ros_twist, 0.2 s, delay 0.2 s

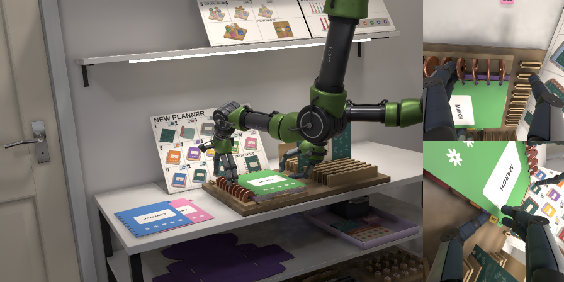R 481 145 843, 53 52 -67, 47 47 75, 22, tips 0 -18 145, 12 21 147, -12 21 146. L 570 346 849, 4 -1 -100, 100 -8 4, 126, tips 0 73 145, 12 -71 147, -12 -71 147. Base. Camera -795 1016 1295, 89 -41 -21, -43 -90 -8

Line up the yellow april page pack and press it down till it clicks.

right_twist: {linear: {x: 0.061, y: -0.007, z: 0.019}, angular: {x: 0.00, y: 0.01, z: -0.27}}
right_gripper: {position: 0.027}
right_thumb: {thumb_x: 0.000, thumb_y: -0.011, thumb_z: 0.004}
right_index: {index_x: 0.000, index_y: 0.000, index_z: 0.000}
right_middle: {middle_x: 0.000, middle_y: 0.000, middle_z: 0.000}
left_twist: {linear: {x: 0.000, y: 0.000, z: 0.000}, angular: {x: 0.00, y: 0.00, z: 0.00}}
left_gripper: {position: 0.126}
left_thumb: {thumb_x: 0.000, thumb_y: 0.000, thumb_z: 0.000}
left_index: {index_x: 0.000, index_y: 0.000, index_z: 0.000}
left_middle: {middle_x: 0.000, middle_y: 0.000, middle_z: 0.000}
cmd_vel: {linear: {x: 0.000, y: 0.000}, angular: {z: 0.00}}
